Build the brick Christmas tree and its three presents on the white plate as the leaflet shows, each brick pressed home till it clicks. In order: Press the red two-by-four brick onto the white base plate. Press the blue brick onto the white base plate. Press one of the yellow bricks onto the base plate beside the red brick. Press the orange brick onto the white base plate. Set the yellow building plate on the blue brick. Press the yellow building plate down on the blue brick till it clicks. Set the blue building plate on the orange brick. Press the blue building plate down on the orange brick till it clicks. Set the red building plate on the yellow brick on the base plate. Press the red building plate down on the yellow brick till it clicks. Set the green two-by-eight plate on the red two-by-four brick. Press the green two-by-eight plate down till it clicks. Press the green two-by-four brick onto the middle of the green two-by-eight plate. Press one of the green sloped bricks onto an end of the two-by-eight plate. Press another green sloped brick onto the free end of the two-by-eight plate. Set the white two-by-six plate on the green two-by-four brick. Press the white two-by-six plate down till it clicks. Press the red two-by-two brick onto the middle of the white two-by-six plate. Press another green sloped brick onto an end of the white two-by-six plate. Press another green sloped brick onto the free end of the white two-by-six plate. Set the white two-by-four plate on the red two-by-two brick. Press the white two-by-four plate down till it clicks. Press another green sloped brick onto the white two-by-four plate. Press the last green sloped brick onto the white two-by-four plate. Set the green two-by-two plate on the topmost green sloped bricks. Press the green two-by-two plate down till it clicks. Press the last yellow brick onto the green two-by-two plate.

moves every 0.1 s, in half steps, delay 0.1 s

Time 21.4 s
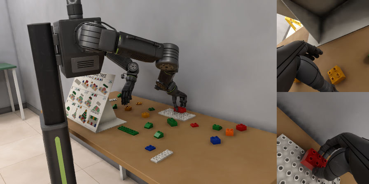C515 R549621595506600497582497558026t513518604i520556605m505557605r491536547l482535543e526538518 L474613628500600500543500590081t513510603i518411604m503410605r489410602l476412586e431528670

R504506496
R502506498
R500504498
hold
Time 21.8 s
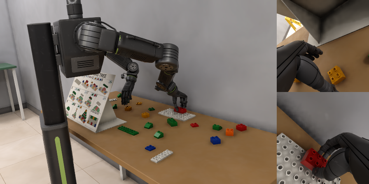C515 R549621595507600497582497558026t513518604i521556605m505557605r491536547l482535543e526538518 L474613628500600500543500590081t513510603i518411604m503410605r489410602l476412586e431528670

hold
R500508498t504530490i497482494m500488496
R500512498t505533487i497481492m500486495
R500516498t505534487
R500520496
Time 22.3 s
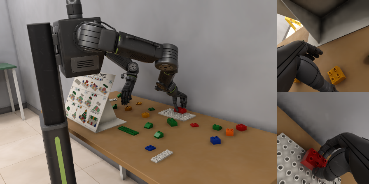C515 R549622595507600497582496558025t513518604i520556605m506557605r491536547l482535543e525539519 L474613628500600500543500590081t513510603i518411604m503410605r489410602l476412586e431528670

R500524496i497481493
R500528496
R500528498
R498530496t504534486i498483494m499485493
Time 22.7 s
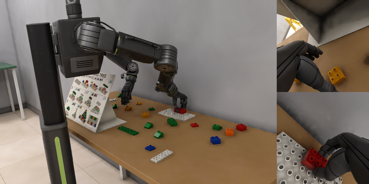C515 R549623595507600497581496558025t512518604i520555605m506556605r491536547l482535543e525540519 L474613628500600500543500590081t513510603i518411604m503410605r489410602l476412586e431528670

hold
hold
R498524496
hold
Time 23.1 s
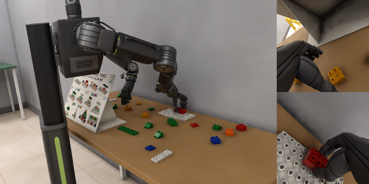C515 R549624595507600497582496558025t511518604i520555605m506556603r491536547l482535543e525541520 L474613628500600500543500590081t513510603i518411604m503410605r489410602l476412586e431528670

hold
R498516496t503527492i498487497m499490497
R498510496t501509498i499496499m500496499
R498502496t500499500i500501500m501500500
R498496496t500498500m500501500
R498488496t500498500i500501500m500501500
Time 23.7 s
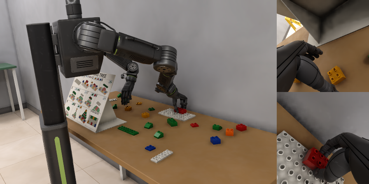C515 R549624596507600496581497558028t511517603i520557605m507557604r491536547l482535543e525540519 L475613628500600500543500590081t513510603i518411604m503410605r489410602l476412586e431528670

R498480496t500497500i500502500m500502500e506486496
R498464496t501495500i500506500m500505500r500499501l500499501e510478493
R498450492t501491500i500512500m500512501e517464489
R504434468t501490500i500514500m499513501r500500504l500498504e526452461
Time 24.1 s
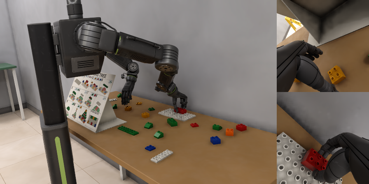C515 R549621595507600497582497558036t511512604i520561605m506561604r491535547l482535543e526537518 L475613628500600500543500590081t513510603i518411604m503410605r489410602l476412586e431528670

R511422439500502500500t501494501r500499504l500499503e532440432
R520416401r500499506l501499505e534436396
R523418375500504502500m500502500e529432375
R526426355r500500504l501500503e518436357
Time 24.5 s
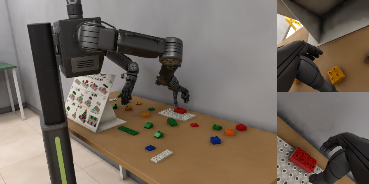C515 R551609586507600497582496557055t512505604i520573605m505573605r491534553l482533548e531528505 L475613628500600500543500590081t513510603i518411604m503410605r489410602l476412586e431528670

R529432345502504504500e504438348
R531440335502508504500l500500501e489444341
R534448328502510504500e473452340
R534456322500514504500e459456343
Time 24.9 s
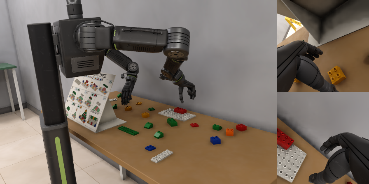C515 R556599563506600498584496555056t512505605i520573605m506573605r491534555l482533550e531519480 L475613628500600500543500591081t513510603i518411604m503410605r489410602l476412586e431528670

R536466318500518504500e444462347
R536476316502526506500e434474358
R538492316502532506500e429486374
R538510318504540506500e428496392
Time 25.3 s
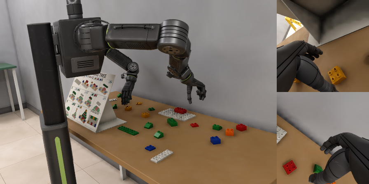C515 R562593535504600498589498546056t512505605i520573605m506573605r491534556l482533550e522514457 L475613628500600500543500591081t513510603i518411604m503410605r489410602l476412586e431528670

R540532324504544504500
R537560342504548504500
R532584366502546504500
R523592403502536502500
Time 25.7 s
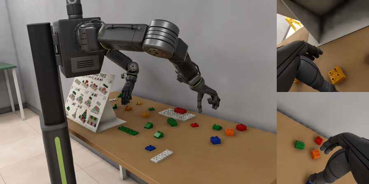C515 R568599509501600500597499524056t512505605i520573605m506573605r491534556l482533550e513517446 L475613627500600500543500590081t513510603i518411604m503410605r489410602l476412586e431528670

R513588439
R506562468500510500500 L498500500
hold
R498514496
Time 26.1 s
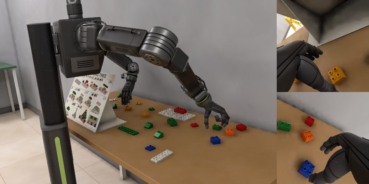C515 R570612499499600501599500512056t512505605i520573605m506573605r491534556l482533550e513521447 L475613627500600500543500590081t513510603i518411604m503410605r489410602l476412586e431528670

hold
hold
hold
hold
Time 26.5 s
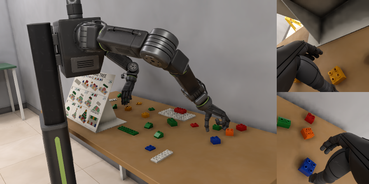C515 R570613498500600500599500512056t512505605i520573605m506573605r491534556l482533550e513522447 L475613627500600500543500590081t513510603i518411604m503410605r489410602l476412586e431528670

hold
hold
R498498502
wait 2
R496520502t500504500i500494501m500495501
R496540504500502498500e517518523
R496554504t500504500i500495500m500495500
R498554504t500504500i500496500m500494500
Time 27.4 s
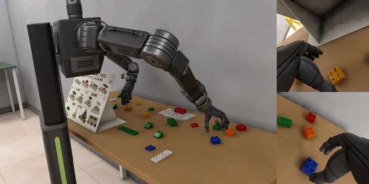C515 R570616499500600500599500511048t513508605i520568606m506569606r491534556l482533550e515524449 L474613627500600500543500590081t513510603i518411604m503410605r489410602l476412586e431528670

R498546502t500504500i500495500m500494500
R498534500498500500500t500504500i500495500m500495500
R498520498t500504500i500494500m500494500
R498510500t500504500i500494500m500494500
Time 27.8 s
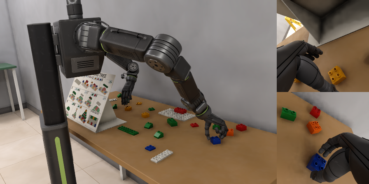C515 R570623499500600500599500511038t513512605i520563606m506563606r491534556l482533550e516527452 L475613627500600500543500590081t513510603i518411604m503410605r489410602l476412586e431528670

Rt500504500i500494500m500494500
Rt500505500i500494500m500494500
Rt500505500i500494500m500494500
Rt500506499i500497499m500497499
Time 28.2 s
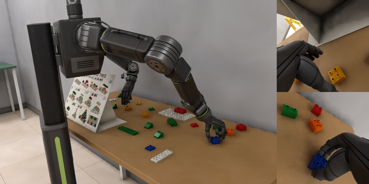C515 R570624499500600499599500511029t513515605i520556606m506556606r491534556l482533550e517527452 L475613627500600500543500590081t513510603i518411604m503410605r489410602l476412586e431528670

Rt501516497i499493498m499494497r500500498l500500498
Rt502525493i498489496m499490495l501500498
Rt503527492i498488496m499489495r500500497
Rt503528491i498485495m499487494l501501498
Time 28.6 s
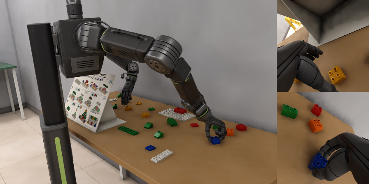C515 R570624499500600499599500511026t513517605i519556606m505556605r491534553l482533548e516527452 L475613627500600500543500590081t513510603i518411604m503410605r489410602l476412586e431528670

Rr500500498
Rt502527492m500487495r500500498l500500498 Lr500501500
Rr500500498l500500498 Li501500500m501500500r500517501l501507503
Li502500500r501544489l503531505
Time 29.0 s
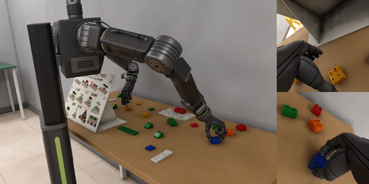C515 R570624499500600499599500511026t513517605i519556606m505556605r492534551l482534546e517527452 L475613627500600500543500590081t513510603i518411604m504410605r489414603l477414587e431528670

Rr500500498l500500498 Lm502500500r502553464l506551489
Lr502537457l505546465
Ll505523460
Rr500501498l500501499 Ll501504475
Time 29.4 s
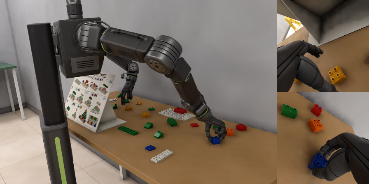C515 R570624499500600499599500511026t512517605i519556606m506556605r492534549l482534544e517527452 L475613627500600500543500590081t513510603i520411604m505410605r492466562l483468559e431528670

Ll500500494
R498496500 Lt500498501i500505501m500503500r500500496l500500498
R498490500 Lt500492501i500511501m500508500l500500498
R498480500 Lt500489501i500514501m500512500
